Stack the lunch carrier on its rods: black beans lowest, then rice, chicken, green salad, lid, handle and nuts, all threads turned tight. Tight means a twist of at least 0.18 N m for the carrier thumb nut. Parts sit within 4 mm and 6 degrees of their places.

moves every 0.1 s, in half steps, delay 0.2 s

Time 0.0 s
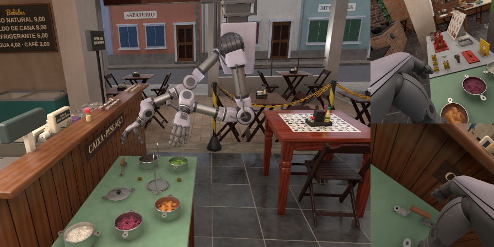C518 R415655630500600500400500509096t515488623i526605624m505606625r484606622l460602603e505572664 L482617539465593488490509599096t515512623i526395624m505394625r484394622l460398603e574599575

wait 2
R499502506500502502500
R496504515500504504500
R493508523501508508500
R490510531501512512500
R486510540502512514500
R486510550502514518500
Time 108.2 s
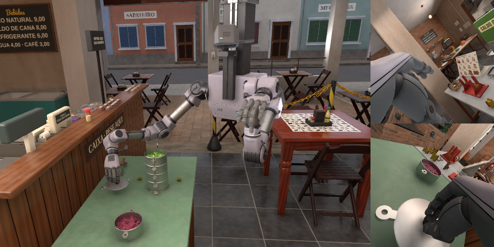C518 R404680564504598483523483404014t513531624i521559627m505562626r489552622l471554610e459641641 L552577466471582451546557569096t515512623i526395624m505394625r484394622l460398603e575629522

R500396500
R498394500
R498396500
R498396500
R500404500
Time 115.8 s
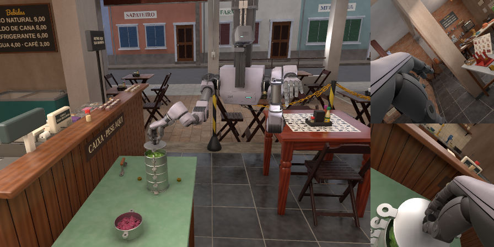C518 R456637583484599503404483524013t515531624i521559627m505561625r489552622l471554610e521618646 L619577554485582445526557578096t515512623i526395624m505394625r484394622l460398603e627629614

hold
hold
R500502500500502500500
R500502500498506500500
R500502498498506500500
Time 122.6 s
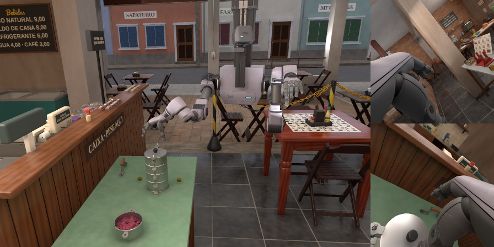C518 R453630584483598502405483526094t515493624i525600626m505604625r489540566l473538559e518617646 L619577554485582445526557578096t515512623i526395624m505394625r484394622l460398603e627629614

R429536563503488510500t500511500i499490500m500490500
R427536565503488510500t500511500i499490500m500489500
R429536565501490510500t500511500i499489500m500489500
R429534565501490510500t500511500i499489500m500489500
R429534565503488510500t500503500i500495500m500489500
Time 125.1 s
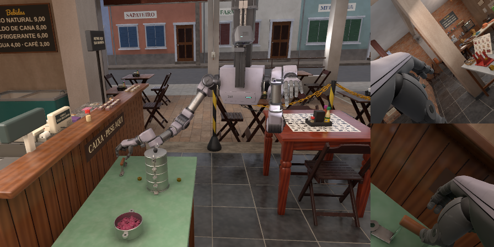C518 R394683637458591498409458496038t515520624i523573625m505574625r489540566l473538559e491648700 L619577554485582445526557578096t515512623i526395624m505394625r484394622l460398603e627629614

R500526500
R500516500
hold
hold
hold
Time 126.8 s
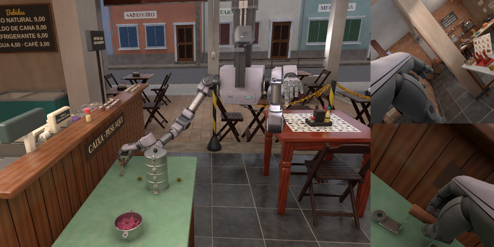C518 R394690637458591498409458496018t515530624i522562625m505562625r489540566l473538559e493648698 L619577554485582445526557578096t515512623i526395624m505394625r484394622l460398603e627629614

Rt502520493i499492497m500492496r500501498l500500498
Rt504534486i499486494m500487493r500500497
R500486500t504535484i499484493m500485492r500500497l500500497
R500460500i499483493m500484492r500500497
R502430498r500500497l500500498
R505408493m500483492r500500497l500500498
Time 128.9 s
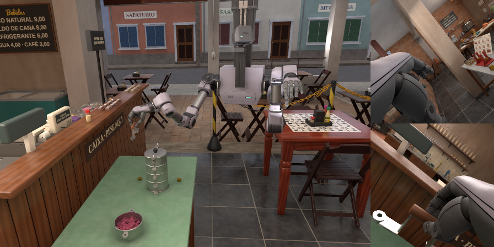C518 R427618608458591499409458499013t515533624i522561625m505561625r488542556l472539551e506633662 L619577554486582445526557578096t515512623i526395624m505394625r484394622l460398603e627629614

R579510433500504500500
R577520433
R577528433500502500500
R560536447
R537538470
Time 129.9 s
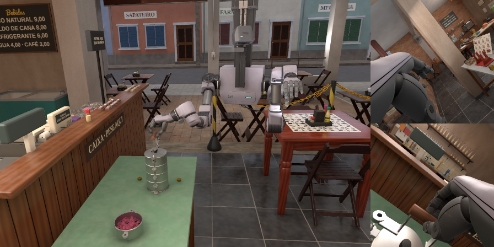C518 R456626583457590501410457502013t515533624i522561625m505561625r488542556l472539551e527628650 L619577554485582445526557578096t515512623i526395624m505394625r484394622l460398603e627629614

R500502502
R500506500500500502500
R500510500
R500510500500498504500
R500510500
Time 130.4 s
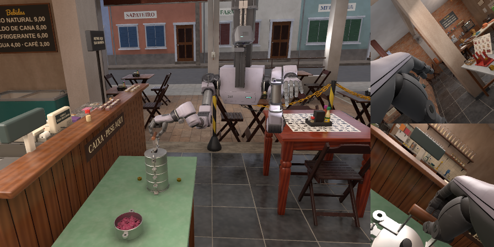C518 R456627583457590501410457502013t515533624i522561625m505561625r488542556l472539551e527629650 L619577554485582445526557578096t515512623i526395624m505394625r484394622l460398603e627629614

R500510502498498504500
R500510500
R500512500500500502500
R500512500
R500510500
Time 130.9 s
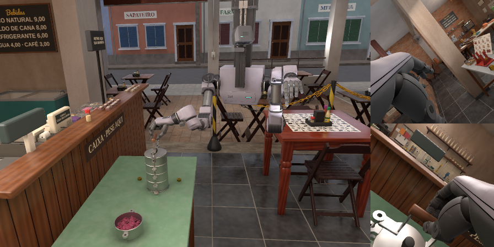C518 R456630583454589500411454501013t515533624i522561625m505561625r488542556l472539551e528631652 L619577554485582445526557578096t515512623i526395624m505394625r484394622l460398603e627629614

R500510500
R500510500m500483490r500501500l500501500
R500508500
hold
hold
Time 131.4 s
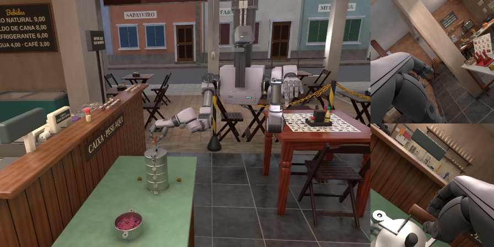C518 R456633583454589500411454501013t515533624i522561625m505561625r488542556l472540551e528632653 L619577554485582445526557578096t515512623i526395624m505394625r484394622l460398603e627629614

hold
R500500500500498500500
R500502500498496500500
R500508500
R500512500
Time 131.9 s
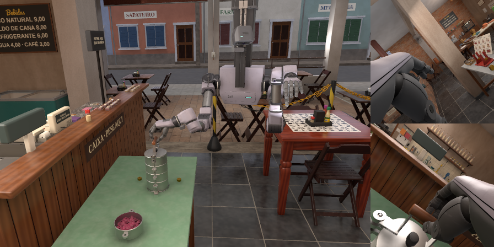C518 R456634583454589500411454500013t515533624i522561625m505560624r488543556l472540551e528633653 L619577554485582445526557578096t515512623i526395624m505394625r484394622l460398603e627629614

R500510500
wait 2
Rt503517494i499491497m500491496
Rt500499500i500499500m500499500
Ri500501500m500501500
R500502500500498500500
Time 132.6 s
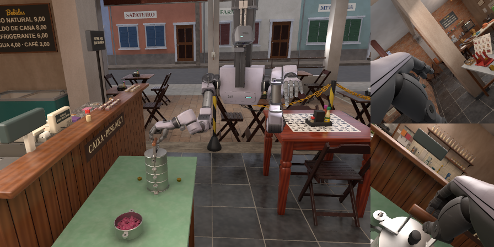C518 R456635583454589499411454500014t515532624i522561625m505561625r488543556l472540551e529634654 L619577554485582445526557578096t515512623i526395624m505394625r484394622l460398603e627629614

Rt500500499i500501500m500501500
Ri500501500
Rt500495500i500505500m500505500
R500496500t500490501i501510500m500510500r500498504l500499504
R498474502500500498500t500489501i501511500m500512500r500497506l501497505
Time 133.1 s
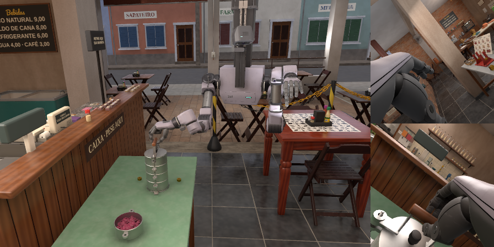C518 R456636583454589498411454499020t515529623i522564625m505564625r488543556l472540551e529634654 L619577554485582445526557578096t515512623i526395624m505394625r484394622l460398603e627629614

R493452505500494496500t500494500i501506500m500507500r500497507l501498506
R479448510497484492500t500498500r500499506l500499504
R470454520494474487500l500500503
R467464524494468485500l500500502
R465478524496468484500r500500501
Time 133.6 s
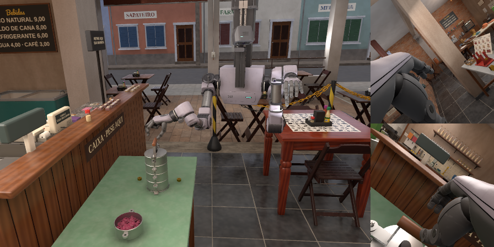C518 R453626584458591493410458492039t515520624i523574625m505574625r489540564l473538558e526633654 L619577554485582445526557578096t515512623i526395624m505394625r484394622l460398603e627629614

R465486524496468482500
R464492522496468482500
R464504522498468484500
R464520522500468484500
R464542520500468482500
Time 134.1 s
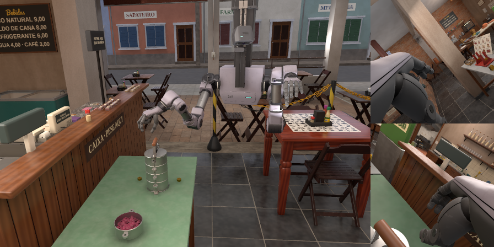C518 R444622590478595479411471465039t515520624i523574625m505574625r489540566l473538559e512635661 L619577554485582445526557578096t515512623i526395624m505394625r484394622l460398603e628629614

R462560520500468482500
R464578522500468482500
R466592522502468482500
R466598520502470482500
R466600518502472484500
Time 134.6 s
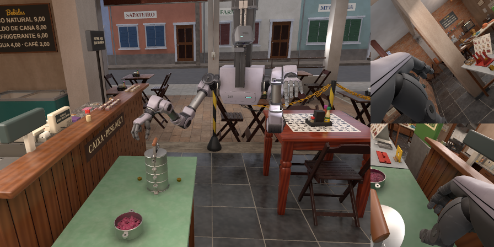C518 R435640597502597477424487436039t515520624i523574625m505574625r489540566l473538559e491639682 L619577554485582445526557578096t515512623i526395624m505394625r484394622l460398603e628629614

R468604518504476485500
R474604515505480487500
R479606510503484490500
R483604508501488492500
R491604505502492496500
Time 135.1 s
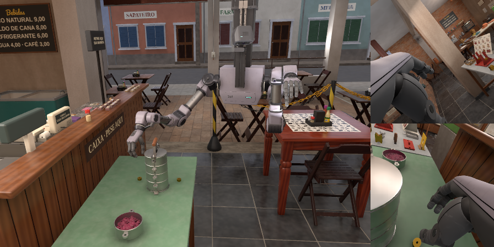C518 R428665601519597483438498422039t515520624i523574625m505574625r489540566l473538559e485638690 L619577554485582445526557578096t515512623i526395624m505394625r484394622l460398603e627629614

R496596502
R500578502
R500550500
R500526500
R500508500500500500500
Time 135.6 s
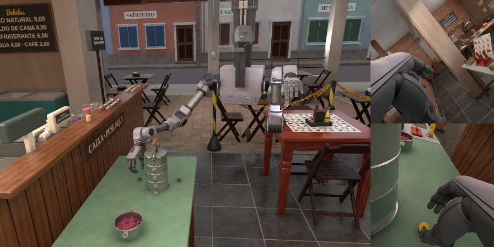C518 R426690603523596484442501419039t515520624i523574625m505574625r489540566l473538559e487638687 L619577554485582445526557578096t515512623i526395624m505394625r484394622l460398603e627629614

hold
hold
R498514498
R498530498
R500532498498500500500
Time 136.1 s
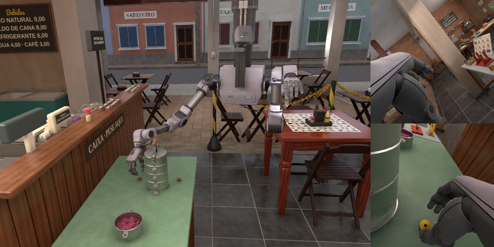C518 R426693602523596484442501419039t515520624i523574625m505574625r489540566l473538559e487638685 L619577554485582445526557578096t515512623i526395624m505394625r484394622l460398603e627629614

R500530498
R500530500
R502526500
hold
hold
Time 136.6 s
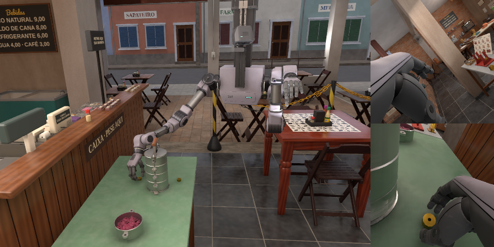C518 R426701602523596484442500418039t515520624i523574625m505574625r489540566l473538559e488636682 L619577554485582445526557578096t515512623i526395624m505394625r484394622l460398603e627629614

R498500500
hold
hold
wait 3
R498502500
hold
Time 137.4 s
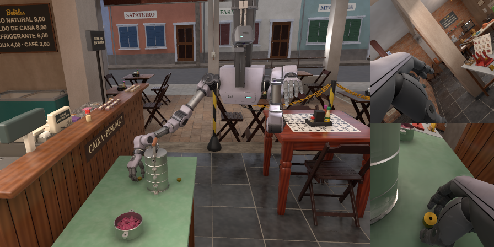C518 R426702602523596484442500419039t515520624i523574625m505574625r489540566l473538559e488636681 L619577554485582445526557578096t515512623i526395624m505394625r484394622l460398603e627629614

Rm500500501
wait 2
Rt500503500i500497500m500498500
Rt500504500i500496500m500495500
Rt500504500i500496500
Rt500504500i500496500m500495500
Rt500504500i500496500m500495500
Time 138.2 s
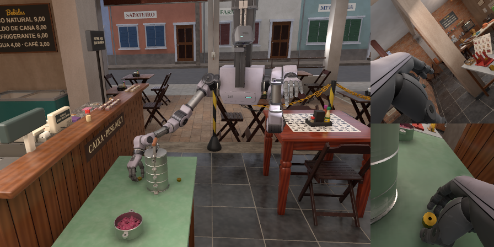C518 R426702602522596484442500419033t515523624i523571625m505571625r489540566l473538559e488635681 L619577554485582445526557578096t515512623i526395624m505394625r484394622l460398603e627629614

Ri500496500m500495500
Rt500504500i500496500m500495500
Rt500504500i500496500m500495500
Rt500504500i500496500m500495500
Rt500499500i500496500m500501500
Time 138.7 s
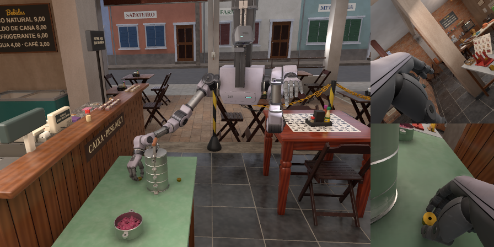C518 R426702602522596484442500419022t515527624i522565625m505564625r489540566l473538559e488635681 L619577554485582445526557578096t515512623i526395624m505394625r484394622l460398603e627629614

Rt500504499i500499500m500498499
Rt501512497i500497499m500496498r500501498l500500498
Rt501518495i500494498m500492497r500500497
Rt501518495i499493497m500492497r500500497l500500497
R506490503500498500500i499491497m500491497r500500497
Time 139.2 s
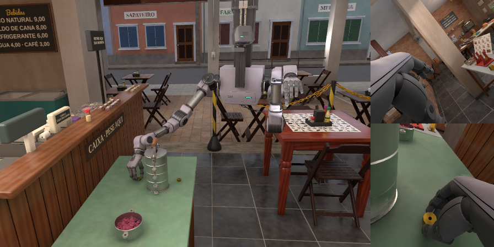C518 R426702602522596484442500419019t515529624i522563625m505563625r489540565l473538558e488635681 L619577554485582445526557578096t515512623i526395624m505394625r484394622l460398603e627629614

R516470512500496500500t502516495r500500497l500500498
R532462531500492500500i499492498r500500497l500500498
R556468552500486500500r500501497l500500498
R576482568500482500500
R585494573500480498500r500501497l500501498
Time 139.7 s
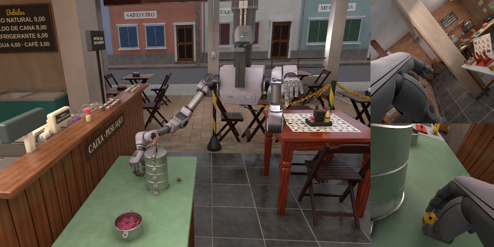C518 R433695608523596485447500415018t515530624i522563625m505563625r489540559l473538554e489645696 L619577554485582445526557578096t515512623i526395624m505394625r484394622l460398603e628629614

R584500569500480498500
R580500567500480498500
R580500567500480498500r500501499l500501498
R578500570500480498500
R569500561500482496500
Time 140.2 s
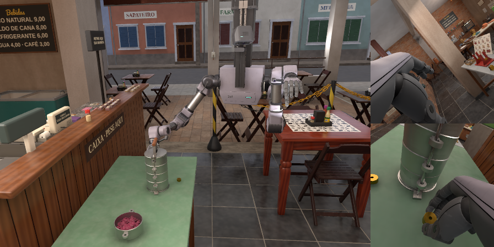C518 R456694628524596490463500407018t515530624i522563625m505563625r488542556l473539552e491650727 L619577554485582445526557578096t515512623i526395624m505394625r484394622l460398603e628629614

R549500543500486496500
R529498523500492498500
R511500509
hold
hold
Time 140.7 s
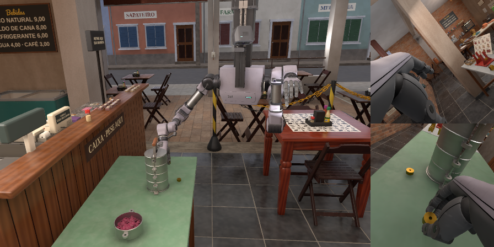C518 R468694638526596492473500404018t515530624i522563625m505563625r488542556l472540551e490647742 L619577554485582445526557578096t515512623i526395624m505394625r484394622l460398603e627629614

hold
R500498500 L500498500
R500492500e498492500 L500492500e500492500
R500484500e500482500 L500484500e500484500
R500474500e500474498 L500476500e500476502
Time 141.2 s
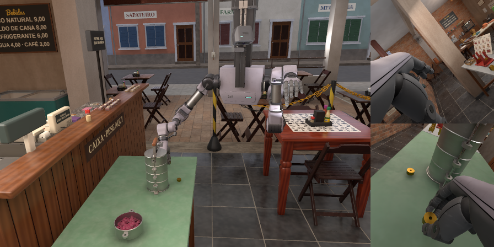C518 R468694638527596493473500404018t515530624i522563625m505563625r488542556l472540551e490646742 L619576554485582445526557578096t515512623i526395624m505394625r484394622l460398603e627628614

R500468500e500466498 L500468500e500468502
R500462500e500460500 L500460500e500460500
R500454498e498456500 L500454500e500454498
R500448498e492452503 L500448500e497450494
R500452500e494454503 L500452500e498454496
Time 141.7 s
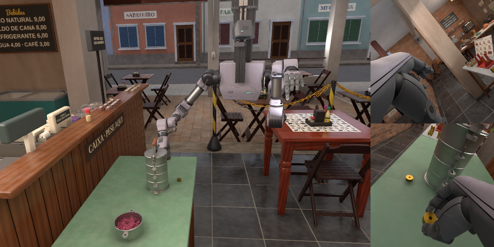C518 R468684638527596492473500404018t515530624i522563625m505563625r488542556l472540551e490636742 L619566554485582445526557578096t515512623i526395624m505394625r484394622l460398603e627618614

R500456500e498456500 L500458500e500458498
R500460500e500460500 L500462500e500460500
R500462500e500460500 L500462500e500462502
R500462500e500460500 L500462500e500462502
R500458500e498458500 L500460500e500460500
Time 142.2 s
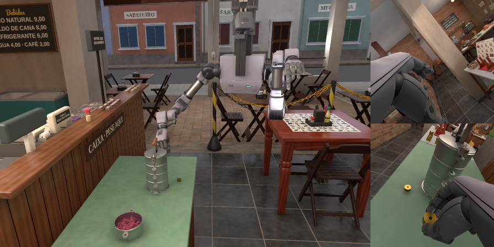C518 R468673638527596493473500404018t515530624i522563625m505563625r488542556l472540551e489627742 L619555554485582445526557578096t515512623i526395624m505394625r484394622l460398603e627608613

R500458500e500458500 L500460500e500460500
R500460500e500460500 L500460500e500460500
R500462500e500460500 L500460500e500460500
R500460500e500460500 L500460500e500460500
R500462500e500460500 L500462500e500462502
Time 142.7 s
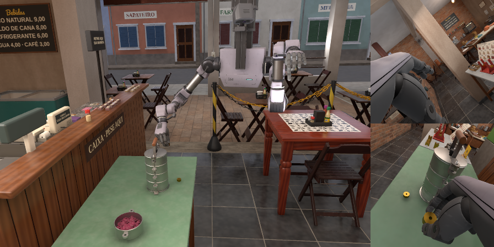C518 R468661638527596493473500404018t515530624i522563625m505563625r488542556l472540551e489616742 L619544554485582445526557578096t515512623i526395624m505394625r484394622l460398603e627597613

R500458500e500458500 L500460500e500460500
R500460500e500458500 L500460500e500460500
R500460500e500460500 L500458500e500460500
R500460500e500460500 L500460500e500460500
R500458500e500460500 L500460500e500460500
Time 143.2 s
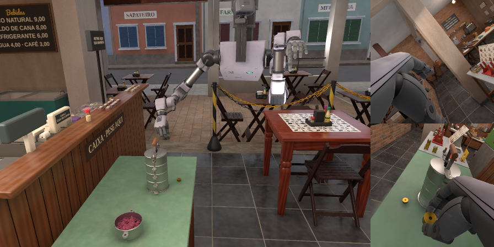C518 R468649638527596492473500404018t515530624i522563625m505563625r488542556l472540551e489602742 L619531554485582445526557578096t515512623i526395624m505394625r484394622l460398603e627583613

R500460500e500460500 L500462500e500460500
R500458500t501515496m500490496r500501500l500501500e500458500 L500458500e500458500
R500458500e500458500 L500458500e500458500
R500460500e500460500 L500460500e500460500
R500462500e500462500 L500462500e500462500
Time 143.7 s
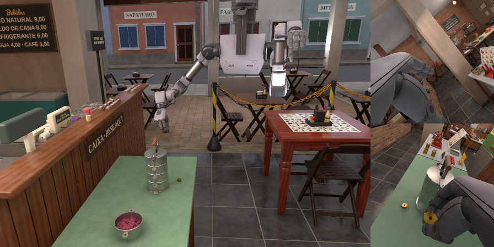C518 R468638638527596492473500404018t515530624i522563625m505562625r488543556l472540551e489591742 L619520554485582445526557578096t515512623i526395624m505394625r484394622l460398603e627572613

R500462500e500462498 L500462500e500462500
R500460500e500460500 L500460500e500460500
R500462500e500460500 L500462500e500462502
R500464500e502462498 L500464500e500464504
R500470500e506464497 L500470500e503470506
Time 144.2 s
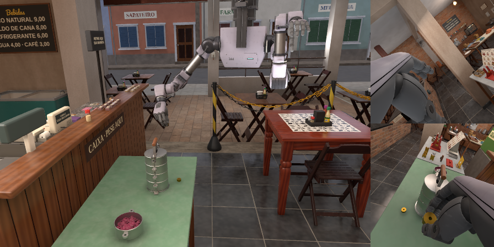C518 R468628638527596493473500404018t515529624i522562625m505562625r488543556l472540551e489582742 L619510554485582445526557578096t515512623i526395624m505394625r484394622l460398603e627563613

R500478500e506474497 L500478500e503478506
R500486500e502484498 L500486500e500486502
hold
hold
hold
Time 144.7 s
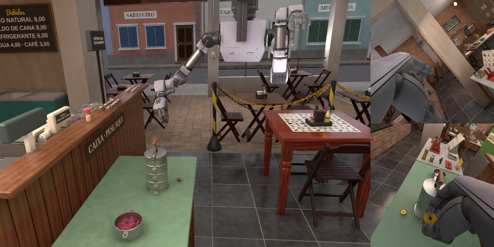C518 R468622638527596493473500404018t515529624i522562625m505562625r488543556l472540551e490574742 L619504554485582445526557578096t515512623i526395624m505394625r484394622l460398603e627556614

B502502498
B508506494
B515511487
B522516481
B530522475
B536526469
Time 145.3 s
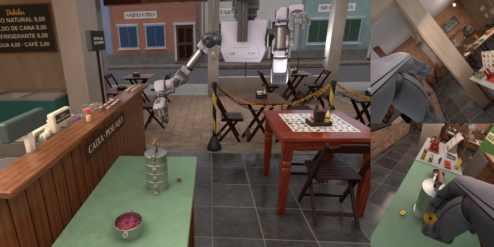C518 R468622637526596492471500404018t515529624i522562625m505562625r488543556l472540551e492574740 L618504550484582445527557578096t515512623i526395624m505394625r484394622l460398603e627556610

B541529465
B546533460
B549535458
B554538454
L500498498 B555539454
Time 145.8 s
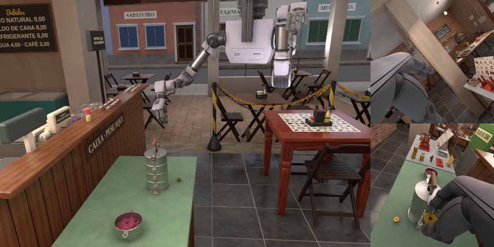C518 R466622628525596488458500409018t515529624i522562625m505562625r488543556l472540551e505574725 L602504521477582448538557573096t515512623i526395624m505394625r484394622l460398603e618556575

B556540453
B556539452
B554538454
B552536456
B549534459
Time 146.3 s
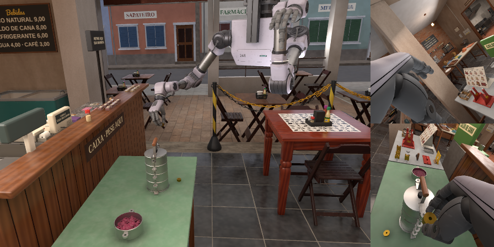C518 R462622617523596484444500417018t515529624i522562625m505562625r488543556l472540551e515574709 L579504490469582452549557566096t515512623i526395624m505394625r484394622l460398603e605556545

B545532462
B538528467
B532524471
B527520476
B521515482
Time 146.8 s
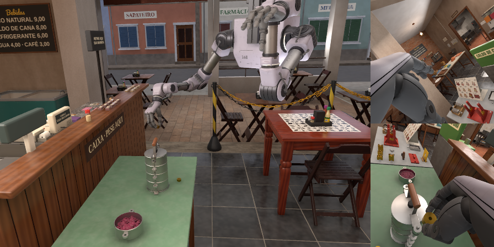C518 R456622608520596481431500427018t515529624i522562625m505562625r488543556l472540551e524574688 L551504463462582458559557557096t515512623i526395624m505394625r484394622l460398603e584556511

B514510489
B506504495
hold
hold
hold
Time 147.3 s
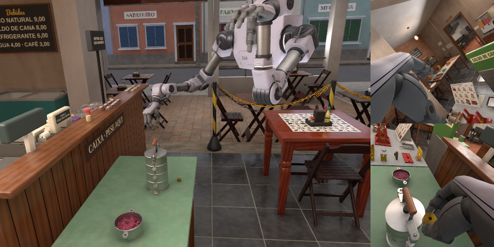C518 R454622605519596480428500431018t515529624i522562625m505562625r488543556l472540551e525574684 L541504456460582460562557554096t515512623i526395624m505394625r484394622l460398603e579556504

hold
hold
R505518493500500502500
R511540489500498502500
R513562488498498502500
